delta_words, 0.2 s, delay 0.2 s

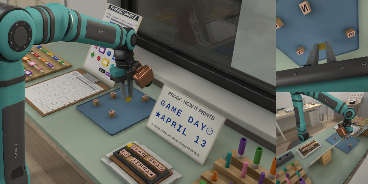R -28 739 1165, 8 99 -12, 85 0 53, 19. Camera 1536, 1 53 85, 100 -2 0

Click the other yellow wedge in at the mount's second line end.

R left 4 up 27 near 59 ccw 2 close 19
